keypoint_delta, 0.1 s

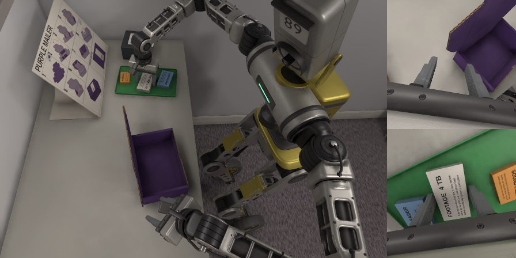R -137 873 805, 1 100 0, -99 1 17, 61. L -38 739 210, -60 69 41, 56 0 83, 52. Base. Camera 892, 7 84 54, 100 -8 0

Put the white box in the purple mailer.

R500500500496500501504500499 B500500500
